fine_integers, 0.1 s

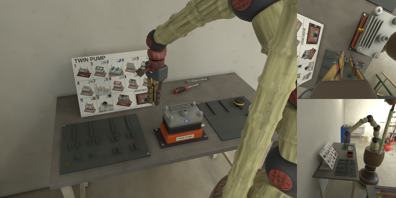R 548 259 972, 1 1 -100, -87 -50 -1, 18. Base. Camera -275 417 1582, 80 -12 -59, -15 -99 0
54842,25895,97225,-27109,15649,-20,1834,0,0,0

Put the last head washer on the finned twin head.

50835,23403,99372,-27139,15825,86,1457,-3,-6,2
